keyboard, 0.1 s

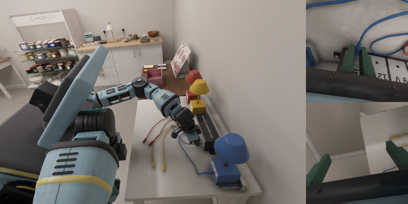R -153 431 248, 0 100 0, -1 0 100, 110. L 177 648 509, 37 93 0, 0 0 100, 11. Base. Camera 1484, -5 57 82, 100 9 0

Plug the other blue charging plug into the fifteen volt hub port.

L> d2 x11
